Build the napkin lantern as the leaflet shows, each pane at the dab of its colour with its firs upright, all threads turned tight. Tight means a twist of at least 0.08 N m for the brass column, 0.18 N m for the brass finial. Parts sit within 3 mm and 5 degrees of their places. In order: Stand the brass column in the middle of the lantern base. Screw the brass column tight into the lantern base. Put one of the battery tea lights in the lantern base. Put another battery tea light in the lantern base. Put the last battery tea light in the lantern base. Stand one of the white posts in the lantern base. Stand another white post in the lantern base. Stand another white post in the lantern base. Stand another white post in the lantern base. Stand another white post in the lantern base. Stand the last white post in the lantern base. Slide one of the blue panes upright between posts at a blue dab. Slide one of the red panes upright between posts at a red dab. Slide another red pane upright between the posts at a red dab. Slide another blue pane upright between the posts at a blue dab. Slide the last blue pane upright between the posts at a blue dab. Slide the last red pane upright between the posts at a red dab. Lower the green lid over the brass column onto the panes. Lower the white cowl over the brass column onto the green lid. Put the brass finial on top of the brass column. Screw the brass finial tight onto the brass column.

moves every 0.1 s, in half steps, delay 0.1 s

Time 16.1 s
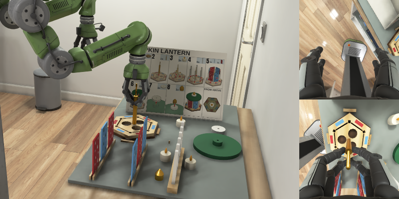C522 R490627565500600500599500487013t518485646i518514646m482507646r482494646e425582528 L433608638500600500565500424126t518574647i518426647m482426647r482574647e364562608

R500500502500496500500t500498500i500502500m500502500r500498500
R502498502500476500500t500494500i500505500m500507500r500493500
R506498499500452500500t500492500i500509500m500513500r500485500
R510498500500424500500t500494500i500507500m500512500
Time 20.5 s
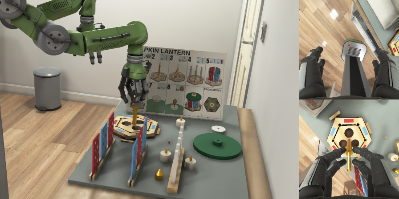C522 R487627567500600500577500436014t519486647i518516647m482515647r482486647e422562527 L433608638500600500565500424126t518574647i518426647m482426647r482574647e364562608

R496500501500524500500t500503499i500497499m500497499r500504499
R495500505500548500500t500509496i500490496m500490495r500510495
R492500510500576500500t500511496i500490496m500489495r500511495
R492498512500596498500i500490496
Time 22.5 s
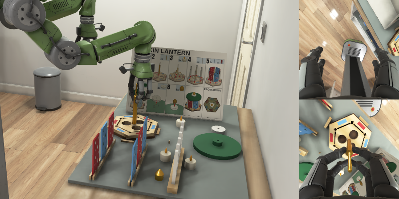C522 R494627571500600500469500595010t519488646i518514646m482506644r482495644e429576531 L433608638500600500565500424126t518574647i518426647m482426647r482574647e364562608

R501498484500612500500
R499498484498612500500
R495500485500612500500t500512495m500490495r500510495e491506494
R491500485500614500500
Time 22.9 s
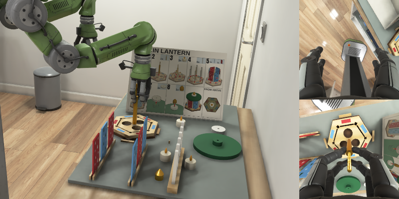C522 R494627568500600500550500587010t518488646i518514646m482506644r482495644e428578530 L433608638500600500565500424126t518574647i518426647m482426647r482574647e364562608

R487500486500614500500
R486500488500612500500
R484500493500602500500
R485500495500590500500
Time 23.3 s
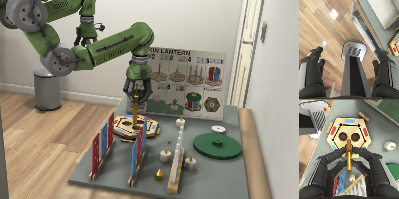C522 R491627566500600500597500524010t518487647i518514646m482506644r482495644e426581529 L433608638500600500565500424126t518574647i518426647m482426647r482574647e364562608

R487500496500570500500
R491500497500548500500
R496498499500526500500
hold
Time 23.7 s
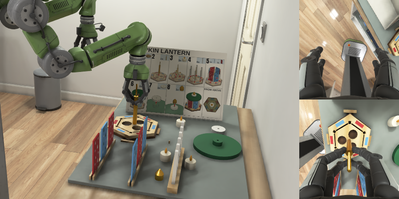C522 R490627566500600500599500485010t518488647i518514646m482506644r482495644e425582528 L433608638500600500565500424126t518574647i518426647m482426647r482574647e364562608

hold
Rt500509496i500487495m500492497r500508496
R498496498t500503499i500496499m500497499r500503499
Rt500499500i500501500m500501500r500499500
R500498498500496500500t500499500i500501500m500501500r500499500
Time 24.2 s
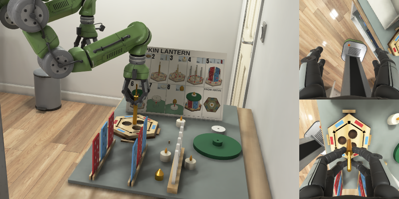C522 R490627566500600500599500485012t519486647i518515647m482507644r482494644e425582528 L433608638500600500565500424126t518574647i518426647m482426647r482574647e364562608

R502498498500476500500t500498500i500501500m500502500r500498500
R506498497500452500500t500498500i500502500m500502500r500498500
R510498500500426500500t500495499i500505499m500507500r500492500
R513498504500404500500t500493500i500508500m500511502r500488502
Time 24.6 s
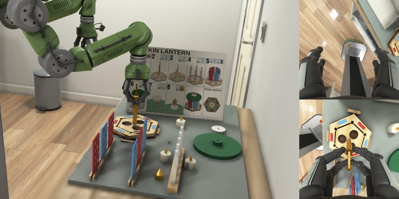C522 R491627566500600500598500518018t519483647i518517646m482510644r482491644e426581529 L433608638500600500565500424126t518574647i518426647m482426647r482574647e364562608

R513500506500392500500i500506500m500511502r500488502
R512500508500388500500t500497500i500503501m500508502
R508498513500388500500r500495501
R506498513500388500500
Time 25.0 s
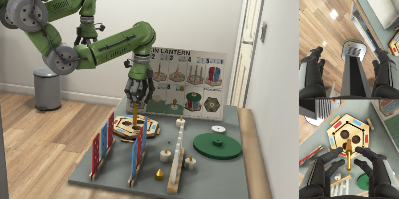C522 R494627568500600500554500584029t519478647i518523647m482521646r482479646e429579530 L433608638500600500565500424126t518574647i518426647m482426647r482574647e364562608

R503500516500388500500
R499500516502388500500m500501500
R495498515502388500500
R493498516500388498500
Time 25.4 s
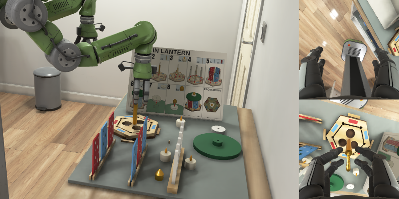C522 R494627571499600500473500596029t519478647i518523647m482522646r482478646e430576532 L433608638500600500565500424126t518574647i518426647m482426647r482574647e364562608

R490498514500388498500
R488498510500386500500
R485498509500388500500
R483500505500388500500
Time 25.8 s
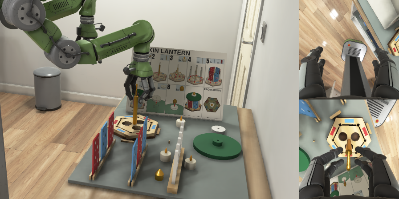C522 R492627574500600500410500544029t519478647i518523647m482522646r482478646e429574532 L433608638500600500565500424126t518574647i518426647m482426647r482574647e364562608

R480500502500388500500
R482498499500388500500
R483498495500388500500
R482500493500388500500
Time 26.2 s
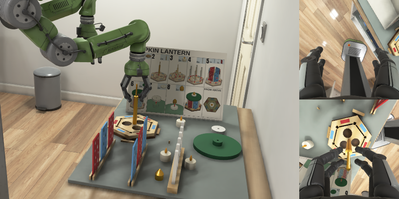C522 R489627574500600500407500463029t519478647i518523647m482522646r482478646e426572530 L433608638500600500565500424126t518574647i518426647m482426647r482574647e364562608

R484500489500388500500
R487498486500388500500
R491498485500388500500
R495498483500388500500
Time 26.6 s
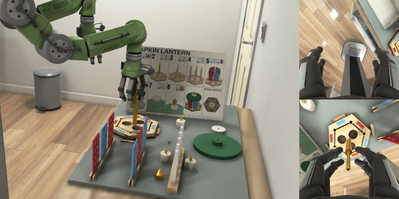C522 R486627572500600500466500406029t519478647i518523647m482522646r482478646e423569528 L433608638500600500565500424126t518574647i518426647m482426647r482574647e364562608

R497500482500388500500
R499500482500390500500
R503500485500398500500
R506500487500410500500
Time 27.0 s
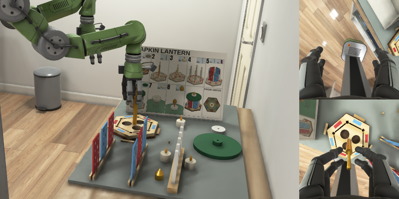C522 R486627568500600500544500410029t519478647i518523647m482522646r482478646e421566526 L433608638500600500565500424126t518574647i518426647m482426647r482574647e364562608

R504498489500430500500
R503498493500452500500
R502500498500476500500
R500500498500492500500
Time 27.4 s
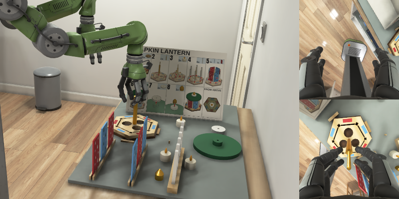C522 R487627567500600500575500433029t519478647i518523647m482522646r482478646e422565526 L433608638500600500565500424126t518574647i518426647m482426647r482574647e364562608

hold
hold
Rt500503500i500496500m500498500r500503500
Rt500508500i500491500m500492500r500508500
Rt500502500i500497499m500498500r500502500
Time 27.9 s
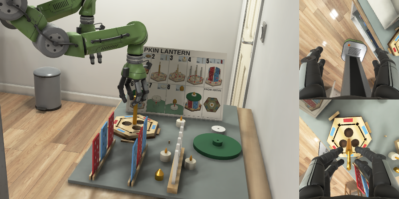C522 R487627567500600500575500434023t519481647i518520647m482520647r482481647e421565526 L433608638500600500565500424126t518574647i518426647m482426647r482574647e364562608

Rt500506498i500490496m500490497r500509497
Rt500504500i500495500m500497500r500504500
Ri500497501m500496501
Rt500498501i500503501m500498501r500502501
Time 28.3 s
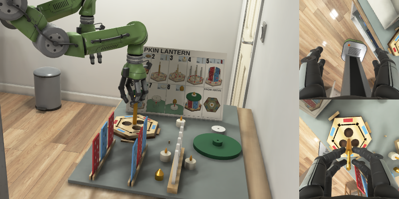C522 R487627567500600500575500434013t519485646i518515646m482514646r482486646e421565526 L433608638500600500565500424126t518574647i518426647m482426647r482574647e364562608

R498500500t500502499i500496498m500497499r500503499
Rt500508496i500487494m500490495r500511495
Rt500515494i500478491m500482491r500518491
Rt500515494i500478491m500483492r500517492
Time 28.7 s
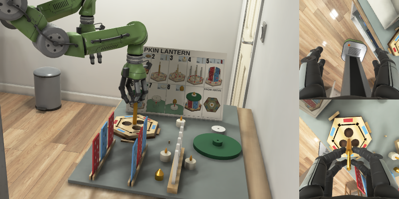C522 R487627567500600500575500434011t519487646i518514646m482506643r482494643e422565526 L433608638500600500565500424126t518574647i518426647m482426647r482574647e364562608

Rm500487494r500512494
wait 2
Ri500479490
hold
R498500500500504500500
R496500503500524500500
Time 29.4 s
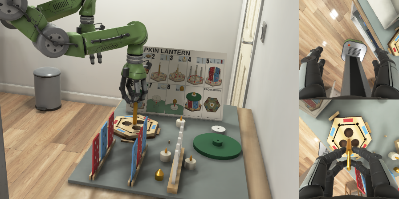C522 R487627567500600500575500434010t519487646i518513646m482506643r482495643e422565526 L433608638500600500565500424126t518574647i518426647m482426647r482574647e364562608

R495498505500548500500
R494500509500574500500
R492500514500596500500
R495500515500608500500
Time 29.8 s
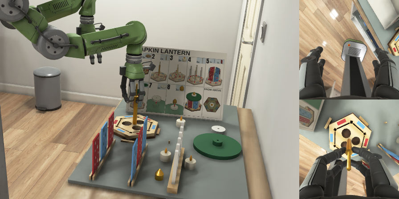C522 R486627569500600500531500405010t518487646i518513646m482506643r482495643e422567527 L433608638500600500565500424126t518574647i518426647m482426647r482574647e364562608

R499500516500612500500
R501500516500614500500
R505500515500614500500
R508500513500614500500
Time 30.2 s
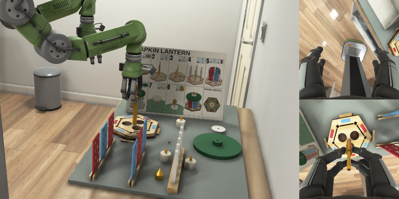C522 R486627573500600500450500414010t518487646i518513646m482506643r482495643e424570528 L433608638500600500565500424126t518574647i518426647m482426647r482574647e364562608

R512500510500612500500
R514500508500612500500
R515500505500614500500
R514500501500614500500
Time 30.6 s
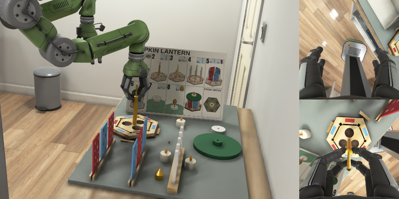C522 R489627575500600500402500480010t518487646i518513646m482506643r482495643e427573531 L433608638500600500565500424126t518574647i518426647m482426647r482574647e364562608

R516500497500612500500
R515500493500614500500
R512500490500614500500
R510500488500612500500
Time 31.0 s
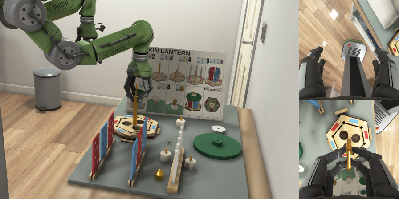C522 R493627574500600500420500560010t518487646i518513646m482506643r482495643e430576532 L433608638500600500565500424126t518574647i518426647m482426647r482574647e364562608

R507500484500612500500
R505500483500612500500
R501500482500612500500
R497500482500614500500
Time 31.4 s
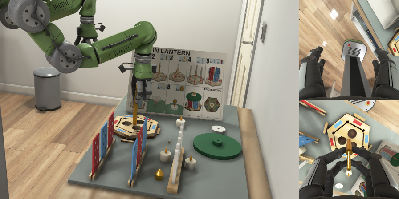C522 R495627571500600500491500600010t518487646i518513646m482506643r482495643e430579532 L433608638500600500565500424126t518574647i518426647m482426647r482574647e364562608

R495500483500614500500
R491500483500612500500
R487500486500612500500
R484500489500614500500
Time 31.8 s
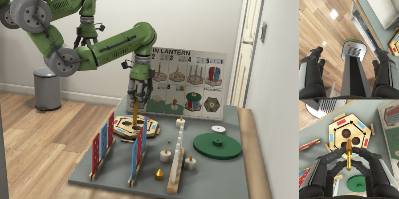C522 R494627567500600500569500573010t518487646i518513646m482506643r482495643e428581530 L433608638500600500565500424126t518574647i518426647m482426647r482574647e364562608

R482500491500612500500
R483500495500602500500
R485500497498590500500
R487500498498570500500
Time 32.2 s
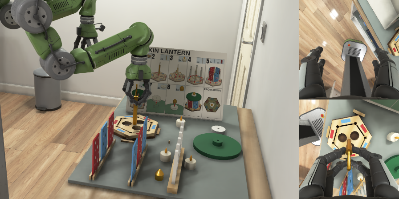C522 R490627566500600500600500505010t518487646i518513646m482506643r482495643e426583529 L433608638500600500565500424126t518574647i518426647m482426647r482574647e364562608

R490500500500548500500
R494500501500524500500
R498500500500508500500
hold
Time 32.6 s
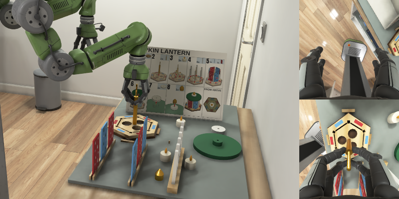C522 R489627566500600500598500482010t518487646i518513646m482506643r482495643e425584529 L433608638500600500565500424126t518574647i518426647m482426647r482574647e364562608

Re493480495
hold
hold
R498498500t500510496i499484493m500491496r500509496
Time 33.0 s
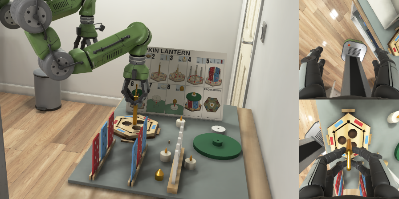C522 R489627566500600500598500482010t518487646i518513646m482506643r482495643e425583528 L433608638500600500565500424126t518574647i518426647m482426647r482574647e364562608

R498496500t500504499i500494498m500497499r500503499
Rt500499500i500501500m500501500r500499500
R498498500500496500500t500499500i500501500m500501500r500499500
R502498500500476500500t500498500i500501500m500502500r500498500
R506498499500452500500t500498500i500502500m500502500r500498500
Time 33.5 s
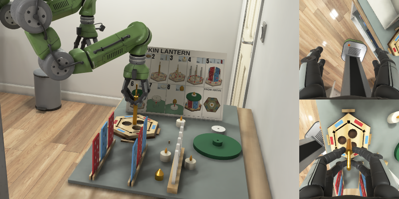C522 R490627566500600500599500485014t518485646i518516646m482508644r482493643e425583529 L433608638500600500565500424126t518574647i518426647m482426647r482574647e364562608

R510498500500424500500t500495500i500505500m500507501r500493501
R513500502500404500500t500494500i500506500m500511502r500489502
R513500504500394500500m500511502r500489502
R514498508502390500500t500497500m500508502r500492502
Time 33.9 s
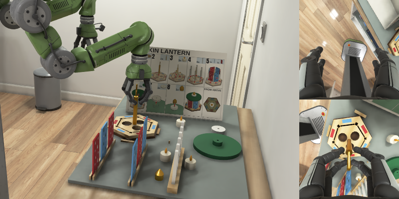C522 R492627566499600500590501544025t518480647i518520647m482515645r482485645e427582530 L433608638500600500565500424126t518574647i518426647m482426647r482574647e364562608

R510498512502388500500m500505501r500495501
R506498513500388498500i500501500r500497501
R503498516500388498500
R501498516500388500500
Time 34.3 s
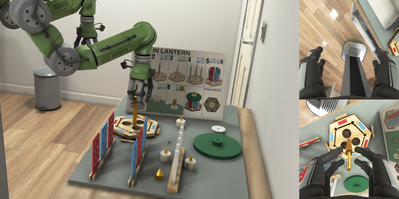C522 R494627569500600500528500596028t518478647i518522647m482522646r482479646e429579531 L433608638500600500565500424126t518574647i518426647m482426647r482574647e364562608

R497500517500386500500r500499500
R493500516500388500500
R490498512500388500500
R488498510500388500500
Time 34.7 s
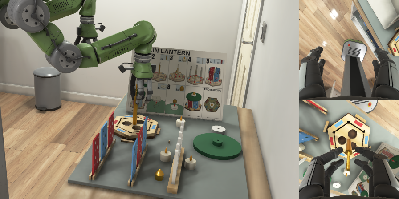C522 R494627573500600500447500585029t518478647i518523647m482522646r482478646e430577532 L433608638500600500565500424126t518574647i518426647m482426647r482574647e364562608

R483500509500388500500
R483500507502388500500
R482498503502388500500
R482498499500388500500
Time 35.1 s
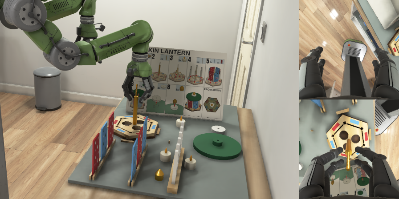C522 R491627574500600500404500527029t518478647i518523647m482522646r482478646e428576531 L433608638500600500565500424126t518574647i518426647m482426647r482574647e364562608

R481498495500388500500
R482500493500388500500
R484500489500388500500
R487498486500386500500
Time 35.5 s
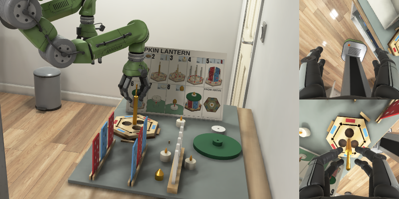C522 R487627574500600500422500438029t518478647i518523647m482522646r482478646e425573529 L433608638500600500565500424126t518574647i518426647m482426647r482574647e364562608

R491498483500388500500
R493498483500388500500
R497500482500388500500
R501500484500390500500
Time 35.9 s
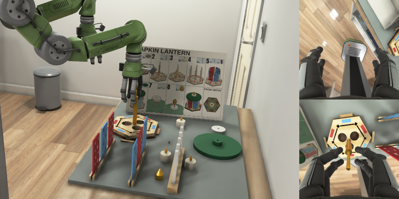C522 R486627570500600500494500400029t518478647i518523647m482522646r482478646e422570527 L433608638500600500565500424126t518574647i518426647m482426647r482574647e364562608

R503498485500398500500
R504498487500410500500
R504500491502430500500
R503500493500452500500
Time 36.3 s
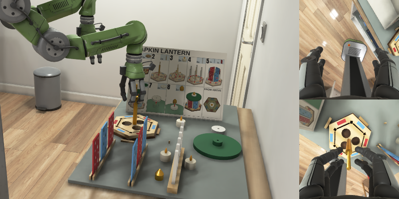C522 R487627567500600500561500421029t518478647i518523647m482522646r482478646e422567527 L433608638500600500565500424126t518574647i518426647m482426647r482574647e364562608

R501498496500474500500e500484500 Le500502500
hold
hold
hold
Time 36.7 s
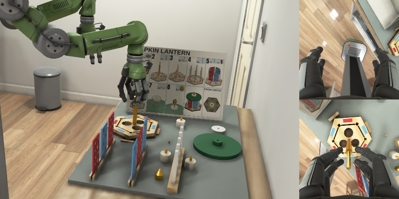C522 R487627567500600500574500432029t518478647i518523647m482522646r482478646e422565527 L433608638500600500565500424126t518574647i518426647m482426647r482574647e364562608

R498502498t500503500i500497500m500498500r500502500
Rt500508500i500492500m500493500r500508500
R498502498t500504500i500497500m500498500r500503500
Rt500505498i500492498m500493498r500507498
